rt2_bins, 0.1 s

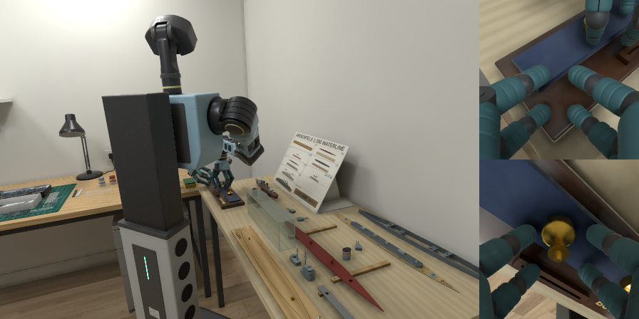R 427 92 42, -12 0 -99, 0 -100 0, 38, tips 19 -25 131, 19 29 131, -19 24 131, -19 -25 131. L 471 201 45, 13 -81 -57, -99 -15 0, 13, tips 19 15 131, 19 -15 131, -19 -15 131, -19 15 131. Base. Camera -670 -658 537, 83 48 -27, 49 -87 -6

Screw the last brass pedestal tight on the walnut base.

0 129 125 128 128 128 170 174 128 128 128 128 127 128 128 128 128 128 128 128 128 128 128 128 128 128 224 128 128 128 128 128 128 128 128 128 128 128 128 128 128 128
